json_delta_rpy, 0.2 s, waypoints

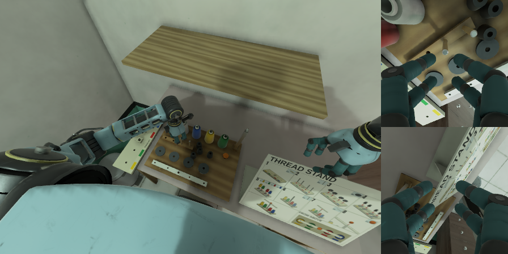R 360 -300 334, -1 0 -100, -91 -41 1, 29, tips 19 -23 131, 19 23 131, -19 23 131, -19 -23 131. L 401 181 128, 0 0 -100, -64 -77 0, 22, tips 19 19 131, 19 -19 131, -19 -19 131, -19 19 131. Base. Head 18 58. Camera 119 20 731, 50 16 -85, 31 -95 0

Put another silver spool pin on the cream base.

{"right": {"position": {"x": -0.1, "y": -0.1, "z": 0.0}, "grip": 0.27, "thumb": {"thumb_x": 0.0, "thumb_y": 0.2, "thumb_z": -0.2}, "index": {"index_x": 0.0, "index_y": 0.4, "index_z": 0.1}, "middle": {"middle_x": 0.0, "middle_y": 0.0, "middle_z": -0.3}, "ring": {"ring_x": 0.0, "ring_y": 0.3, "ring_z": -0.3}}, "left": {"position": {"x": -0.3, "y": 0.1, "z": -17.4}, "rotation": {"roll": 0.0, "pitch": 0.0, "yaw": 0.1}, "thumb": {"thumb_x": 0.0, "thumb_y": 0.1, "thumb_z": 0.0}, "index": {"index_x": 0.0, "index_y": -0.1, "index_z": -0.1}, "middle": {"middle_x": 0.0, "middle_y": 0.4, "middle_z": 0.0}, "ring": {"ring_x": 0.0, "ring_y": 0.1, "ring_z": -0.1}}, "base": {"forward": -0.1, "left": -0.1, "turn_left": 0.0}, "head": {"pan": -0.2, "tilt": 0.0}}
